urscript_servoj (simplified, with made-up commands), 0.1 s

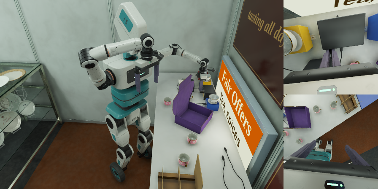R joints 151 27 -111 94 -37 98 -120, 352 -120 439, 0 0 -100, 0 -100 0, 128. L joints 113 104 -123 94 -96 80 -148, 287 608 46, 0 0 -100, 65 -76 0, 10. Torso joints 399. Base. Camera 1029 -776 1030, -61 55 -57, 68 73 -3
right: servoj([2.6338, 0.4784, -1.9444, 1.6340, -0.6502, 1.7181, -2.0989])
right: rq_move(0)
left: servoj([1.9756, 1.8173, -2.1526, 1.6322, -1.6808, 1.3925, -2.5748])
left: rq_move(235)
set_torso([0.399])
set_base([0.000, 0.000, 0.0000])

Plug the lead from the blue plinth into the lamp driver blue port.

right: servoj([2.6298, 0.4679, -1.9443, 1.6211, -0.6495, 1.7213, -2.1013])
left: servoj([2.0031, 1.8035, -2.1806, 1.6081, -1.7016, 1.3540, -2.5790])
left: rq_move(255)
set_torso([0.398])
set_base([0.000, 0.000, 0.0002])
